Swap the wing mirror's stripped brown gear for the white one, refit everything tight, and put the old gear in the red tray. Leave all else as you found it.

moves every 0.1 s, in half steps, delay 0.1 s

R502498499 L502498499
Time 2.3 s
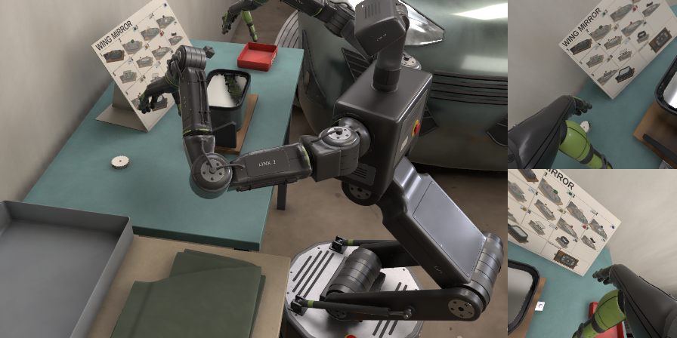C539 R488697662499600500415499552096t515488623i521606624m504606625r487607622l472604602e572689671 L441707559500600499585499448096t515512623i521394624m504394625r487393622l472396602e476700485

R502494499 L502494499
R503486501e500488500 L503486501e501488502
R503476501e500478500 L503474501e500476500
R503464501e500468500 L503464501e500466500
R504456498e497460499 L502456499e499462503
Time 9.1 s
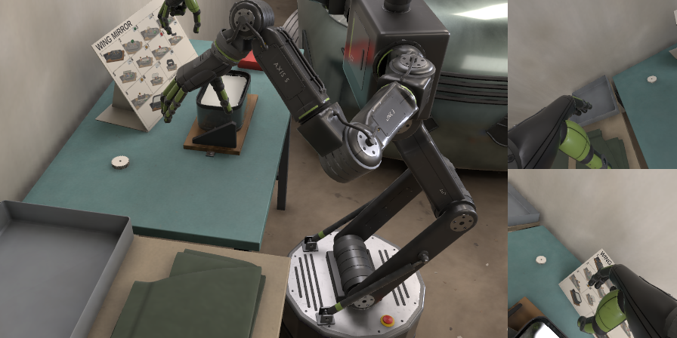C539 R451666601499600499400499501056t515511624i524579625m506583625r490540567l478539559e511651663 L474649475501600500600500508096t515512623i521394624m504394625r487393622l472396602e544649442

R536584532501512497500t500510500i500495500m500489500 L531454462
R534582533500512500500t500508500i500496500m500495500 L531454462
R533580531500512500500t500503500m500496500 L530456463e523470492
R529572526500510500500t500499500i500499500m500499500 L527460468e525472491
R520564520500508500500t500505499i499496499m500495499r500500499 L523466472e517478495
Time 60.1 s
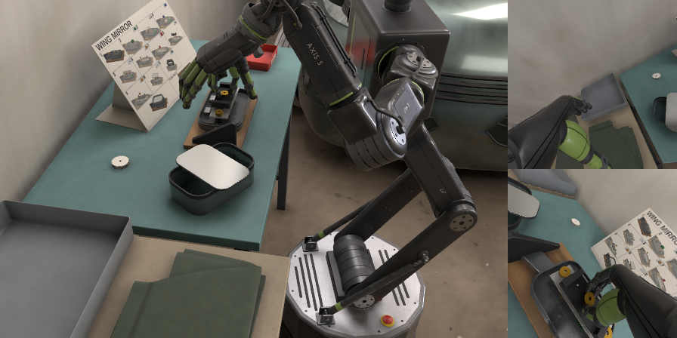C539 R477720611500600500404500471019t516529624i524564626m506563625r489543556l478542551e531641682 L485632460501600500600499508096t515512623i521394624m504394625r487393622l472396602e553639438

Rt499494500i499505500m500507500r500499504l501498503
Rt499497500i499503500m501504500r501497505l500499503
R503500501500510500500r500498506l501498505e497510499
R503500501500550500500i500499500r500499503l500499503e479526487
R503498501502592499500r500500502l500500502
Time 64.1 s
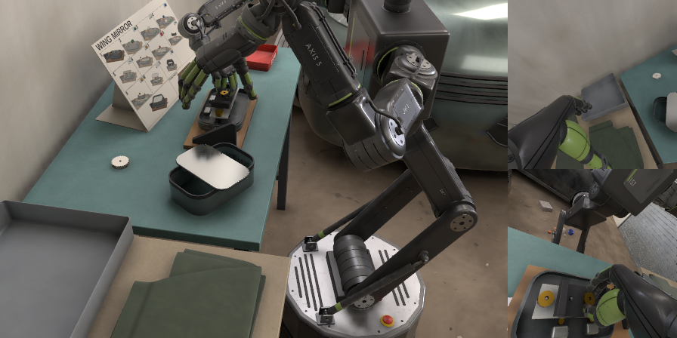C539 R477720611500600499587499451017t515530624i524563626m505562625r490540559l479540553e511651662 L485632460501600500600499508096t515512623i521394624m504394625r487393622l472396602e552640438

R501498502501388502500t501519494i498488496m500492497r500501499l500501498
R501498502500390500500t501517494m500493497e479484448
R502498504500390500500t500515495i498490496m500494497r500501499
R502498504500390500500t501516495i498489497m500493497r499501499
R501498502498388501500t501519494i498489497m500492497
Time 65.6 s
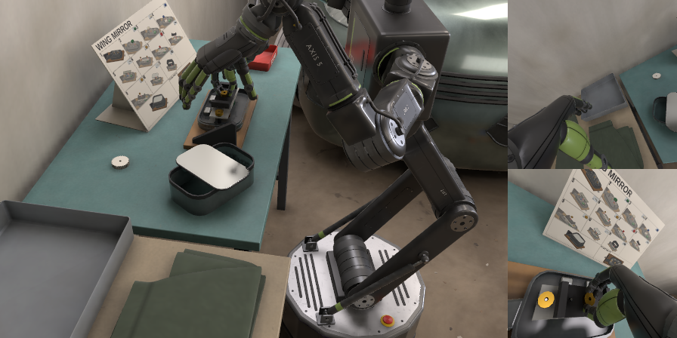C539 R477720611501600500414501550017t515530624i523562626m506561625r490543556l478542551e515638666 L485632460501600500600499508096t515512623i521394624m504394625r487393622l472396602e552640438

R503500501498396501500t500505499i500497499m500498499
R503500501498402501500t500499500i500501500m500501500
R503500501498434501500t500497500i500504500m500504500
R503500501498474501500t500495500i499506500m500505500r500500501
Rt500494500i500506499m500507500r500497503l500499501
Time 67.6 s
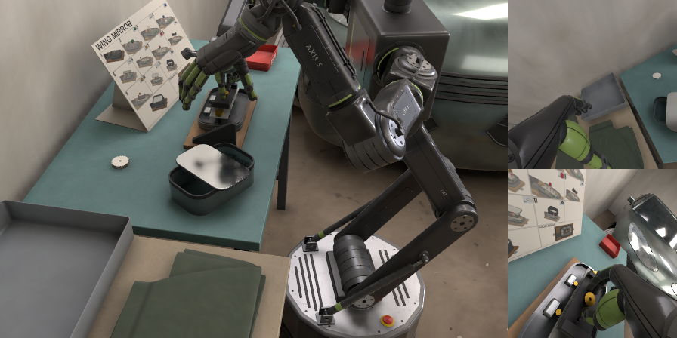C539 R477720610500600500522500597031t515524624i523569626m507569625r490540566l479539559e503643647 L485632459501600500600499508096t515512623i521394624m504394625r487393622l472396602e552640438

R502500504500612500500
R500498504502610499500e502520510
R502498504502610499500
R503498503501610502500
R502498504501610502500
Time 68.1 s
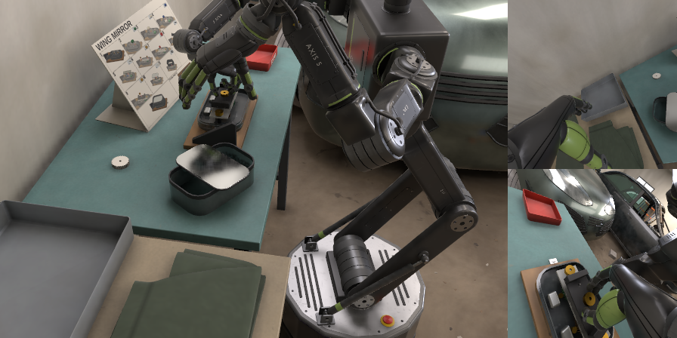C539 R477720610501600500596499529031t515524624i523569626m507569625r490540566l479539559e504649648 L485632460501600500600499508096t515512623i521394624m504394625r487393622l472396602e552640438

R502498504500610500500
R503500503500610500500t500503500i500496500m500497500
R503498503501610502500t500505500i500494500m500496500
R503498503501610502500i500494500m500496500
R503498503501612502500t500504500i500494499m500496500
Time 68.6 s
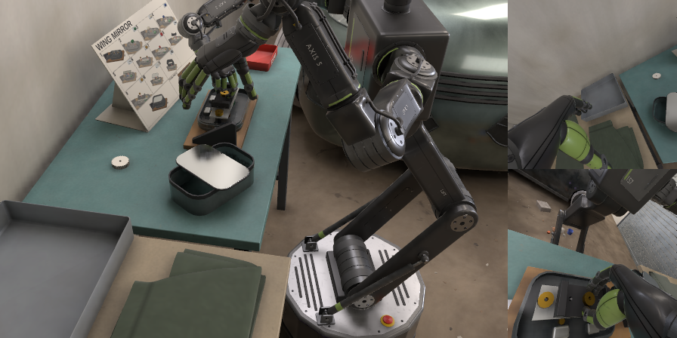C539 R477720611501600501574500433026t515526624i523566626m507567625r490540566l479539559e513651666 L485632460501600500600499508096t515512623i521394624m504394625r487393622l472396602e552640438

R503498501501610502500t500504500i500499499m499500500
R503498501499574503500t500504500m500501500
Rt501505499i499496499m500497499
R502498499499504503500t502513496i499491498m500492498r500500498l500500498
Rt502515495i499490498m500491497r500500497
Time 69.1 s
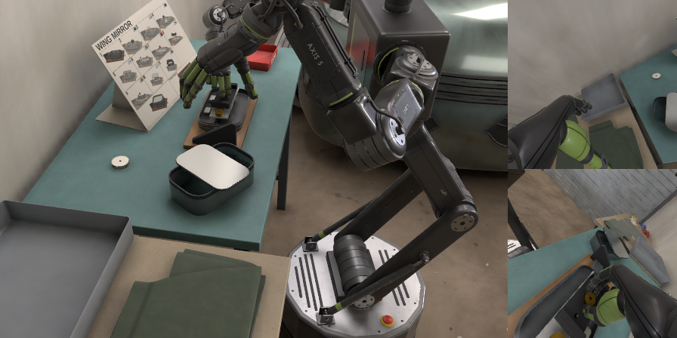C539 R477720611501600500508500400020t514530625i524564625m506566625r490540566l479539559e527649680 L486631460501600500600499508096t515512623i521394624m504394625r487393622l472396602e552640438

R502498499498496501500t502516495i499490497l501500497
R501498502500462500500r500500497
R501498502501418502500r500500497l501501498
R500498500498394501500t501516495m499492497l500500498e432506430
R500498500497390499500t501518494i498489497m499491497r499500497l500500498
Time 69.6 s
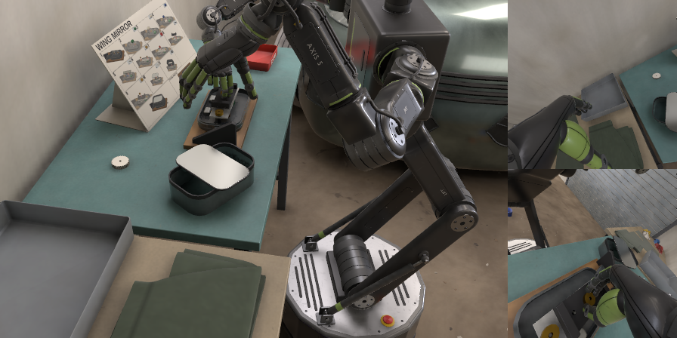C539 R477720611500600500537500407017t515531624i525562625m507564625r491540561l479540556e522651675 L485631460501600500600499508096t515512623i521394624m504394625r487393622l472396602e552640438

R500498500500388500500t502521493m499490496l500500498
R502496499501388502500t502522492i497488496r500501497l500501498
R502496499500388500500m500489496l500501498
R502498499500388500500r500501498l500501498e465492430
R502498499500388500500
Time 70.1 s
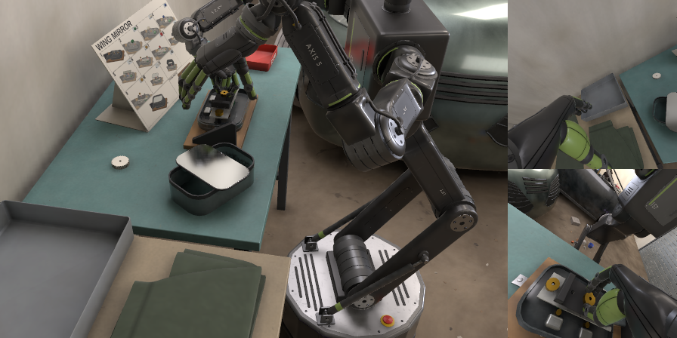C539 R477720611500600499599500484017t515531624i524562625m506563625r490541558l479541553e507652656 L485632460501600500600499508096t515512623i521394624m504394625r487393622l472396602e552640438

R502496499500386500500e480476450
R503496501500386500500r500501499l500501499e486460458
R503498501499388503500
R503498503499388503500
R503496503500388500500e505468502
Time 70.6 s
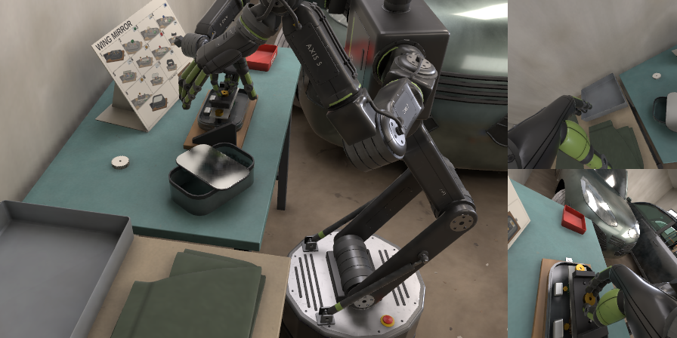C539 R477720610501600499563500577017t516531624i524562625m507563625r490542556l478542551e503644645 L485632459501600500600499508096t515512623i521394624m504394625r487393622l472396602e553640438

R503498503500388500500
R503498503498390501500
R502498504498390501500
R502498504498388501500t500522492r499501500
R503498503497388499500e540494572
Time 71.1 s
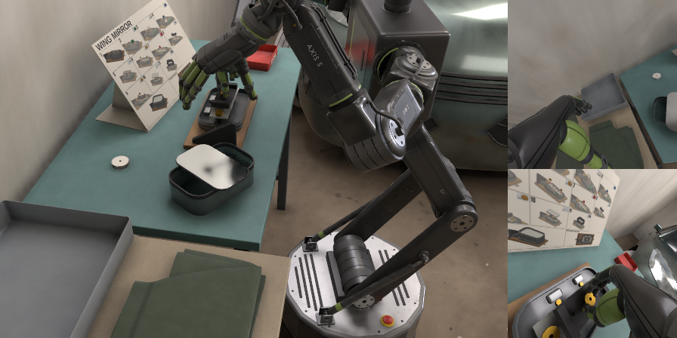C539 R477720610500600500465500594017t516530624i524562625m507563625r490542556l478542551e506637651 L485632459501600500600499508096t515512623i521394624m504394625r487393622l472396602e552640438

R503498503497390499500e553518590
R503498503498390501500e568534605
R503498503498390501500t501519493i499491497m499492496e580538602
R502498504498394501500t500508498i500496499m500496499
R502498504497398499500t500499500i500501500m500501500
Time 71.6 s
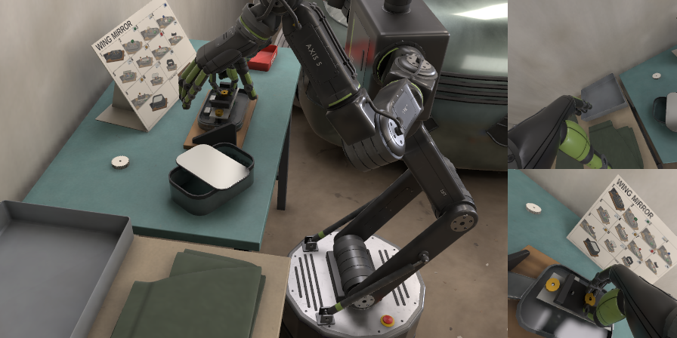C539 R477720610501600501402501517017t515530624i524562625m506563625r490543556l478542551e522641674 L485632460501600500600499508096t515512623i521394624m504394625r487393622l472396602e552640438

R502498504496424500500t500497500i499503500m500503500e550492539
R502498504496464502500t500496500i499504500m500505500
Rt500495500i500506500m500506500r500498503l500498503
Ri500505500m500504500r501497504l500499503
Rt500498500i500503500m500501500r500500505l501498506
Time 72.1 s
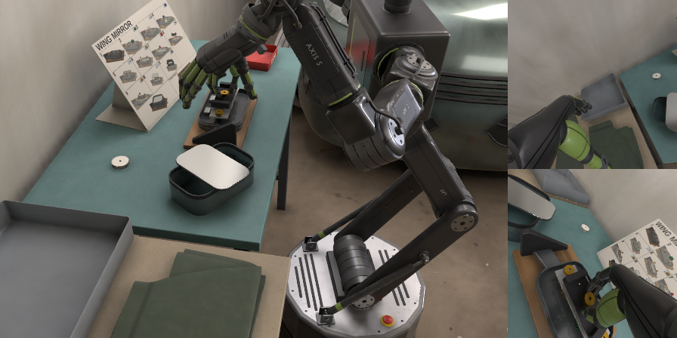C539 R477720611500600500407500464027t515526624i523567625m506568625r490542556l478542551e532641683 L485632460501600500600499508096t515512623i521394624m504394625r487393622l472396602e552640438

R501500502499526498500r500500503l501500504e489516496
R503500501500570500500i500499500r500500502l500500503
R502500499502600499500r500500502l500500502
R499498498503610501500r500500502
R499496498503612501500r500500502
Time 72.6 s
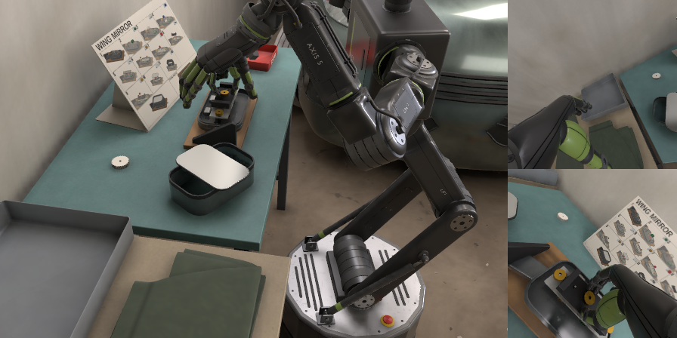C539 R477720611501600500400501507031t515524624i524569625m506569625r490541562l478540557e525644678 L485631460501600500600499508096t515512623i521394624m504394625r487393622l472396602e552640438

R502498499503612501500r500500502l501500501e427504408
R503498501503612501500r500500502
R503496501503612501500l500499501e450502417
R503498501502612499500r500499501l500499501e459482417
R501496502502612499500r500499501e468474429
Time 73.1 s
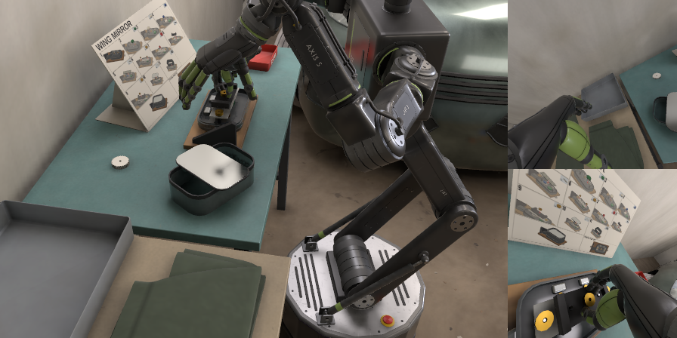C539 R477720611500600499455501589030t515524624i524569625m506569625r490541565l479540559e508646657 L485632460501600500600499508096t515512623i521394624m504394625r487393622l472396602e552640438

R500496500502614499500e478484444
R501498502502612499500e483496457
R501500502502610499500
R501496502500610500500
R502498504500610500500e502520510
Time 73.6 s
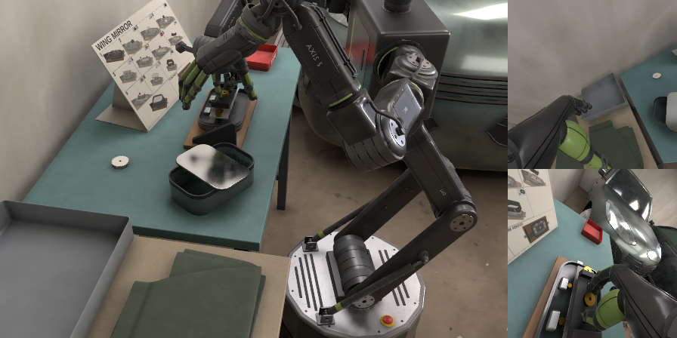C539 R477720610500600500555500584030t515524624i524569625m506569625r490540566l478539560e503644645 L485632459501600500600499508096t515512623i521394624m504394625r487393622l472396602e553639438

R502498504500612500500
R502498504500612500500
R502498504500610500500
R502500504500610500500
R502498504500610500500
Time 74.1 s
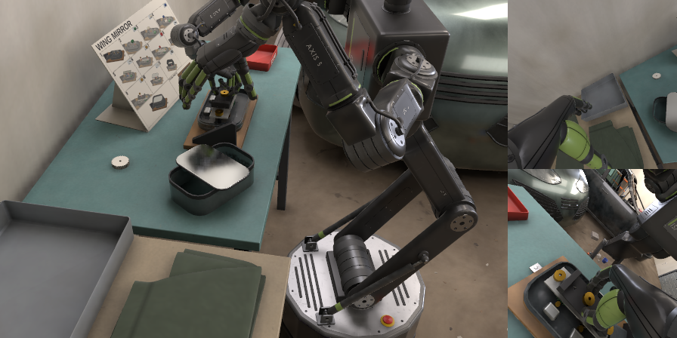C539 R477720610501600500600499494030t515524624i524569625m506569625r490540566l478539560e506649653 L485632460501600500600499508096t515512623i521394624m504394625r487393622l472396602e552640438

R503498503501610502500t500505500i500495500m500495500
R503498503501610502500
R503498503500610500500i500495500m500495500
R503500503501610502500t500504500i500499500m500495500
R503498501501586502500t500504500m500495500
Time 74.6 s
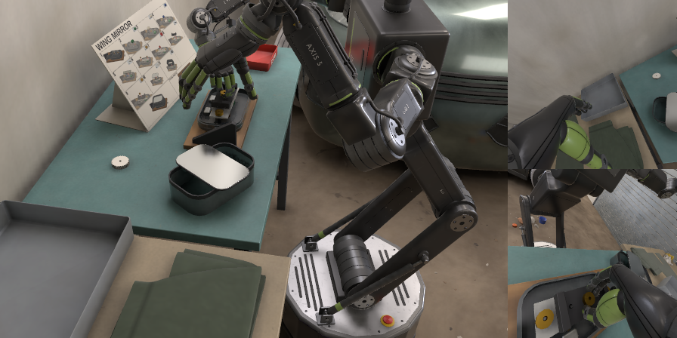C539 R477720611501600500546500411022t515528624i524565626m506565625r490540566l478539560e519649673 L485632460501600500600499508096t515512623i521394624m504394625r487393622l472396602e552640438

R504498498498542501500t500499500i500498500m500499500
R502498499t501507498i499494499m499494497r500500499l500500499
Rt502516495i499490497m499491495r500500497l501500497
Rt502523492i498489496m499489495
R503498501501474502500t501515495i499493497m500493497r500500497l501501497
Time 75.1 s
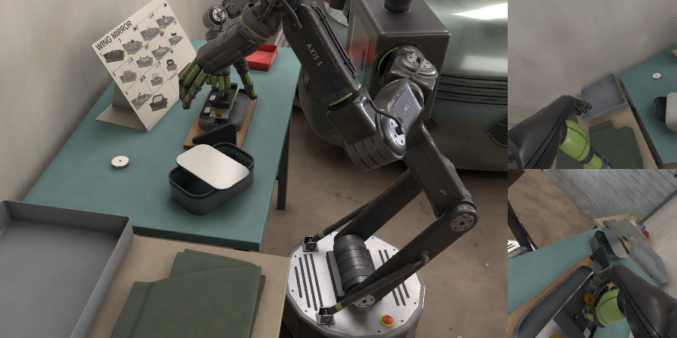C539 R477720611501600499508499400018t515529624i524563625m506563625r490540565l478539558e527648680 L485632460501600500600499508096t515512623i521394624m504394625r487393622l472396602e552640438

R501498502499432503500i499494498r500500497l501501497
R501498502498400501500i499493498e437508436
R500498500500388500500t500513496r500500497l500500498
R500496500500388500500
R503496501498388501500t500515495i498491497m500491496r500501497l500500498
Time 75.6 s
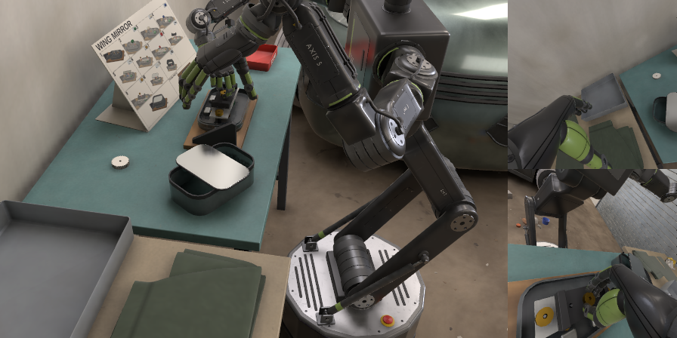C539 R477720611500600500567499425017t516531624i524563625m506563625r490540560l479540554e515650668 L485632460501600500600499508096t515512623i521394624m504394625r487393622l472396602e552640438

R503498501498388501500t500517495i498489497m500490496l500501498
R501496502500388500500t500520493i498489496m500489495e464490428
R501496502501388502500r500501499l500501499
R501496502501388502500l500501499
R503496501500390500500i499490497r499501499
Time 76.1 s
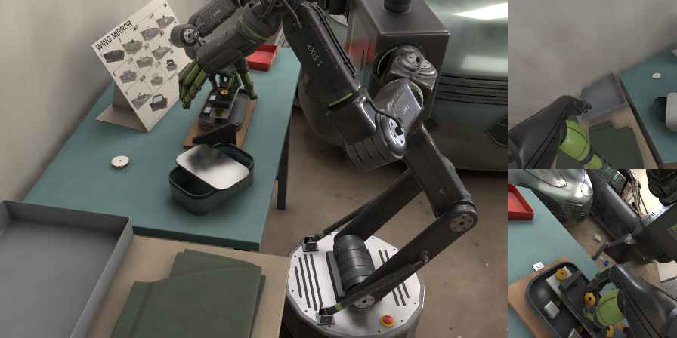C539 R477720611501600499595500530017t515531624i523562625m507563625r490541557l478541552e503648648 L485632460501600500600499508096t515512623i521394624m504394625r487393622l472396602e553640438

R503496501500390500500e494472476
R501496502498388501500
R501496502498388501500t501520493m499489496r500502499
R501496502498390501500
R501498502498390501500
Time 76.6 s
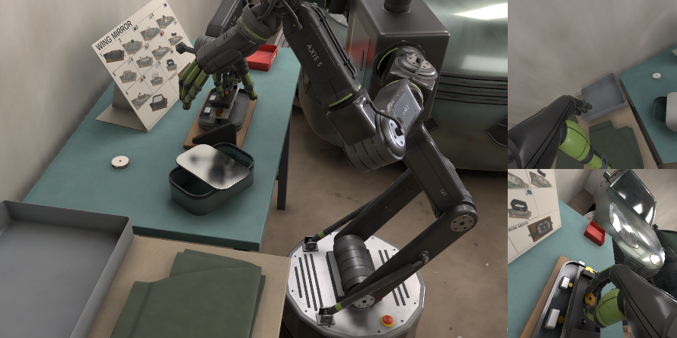C539 R477720610500600500532500595017t515531624i524562625m507563625r490542556l478542551e503643646 L485632459501600500600499508096t515512623i521394624m504394625r487393622l472396602e552640438

R503498501498390501500
R503498503498390501500e527470547
R502498504500390500500
R503498503500390500500e548502584
R503498503497388499500e566530604
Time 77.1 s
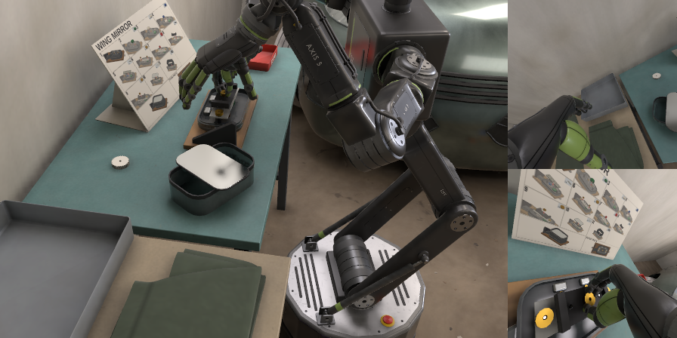C539 R477720610500600500435500576017t515530624i524562625m506563625r490543556l478542551e510636657 L485632460501600500600499508096t515512623i521394624m504394625r487393622l472396602e552640438

R503498503497388499500
R503498503498394501500t501511497i499495499m500495498
R503498501496400502500t499500500i500499500m500499500
R503498501496414500500t500498500i500502500m500502500
R501498502497450499500t500496500i500504500m500504500
